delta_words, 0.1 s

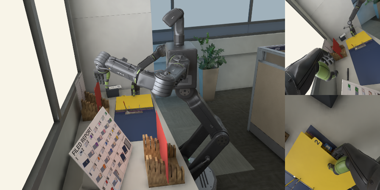R -126 724 1745, 1 56 -83, -17 82 55, 8, tips 15 33 124, 22 58 125, 4 54 122, -13 58 122, -27 61 109. L -224 383 1118, -8 97 24, 29 25 -92, 29, tips 15 -25 124, 21 -69 125, 4 -69 125, -12 -70 122, -27 -72 109. Base. Camera 775, -3 38 92, 100 7 0

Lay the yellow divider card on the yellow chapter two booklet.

R away 4 tipaway 0 open 6t500501501i500502501m500512504r500503500l500502500 L right 0 close 1t500500500i500501500m500500500r500499500l500500500 B500500500
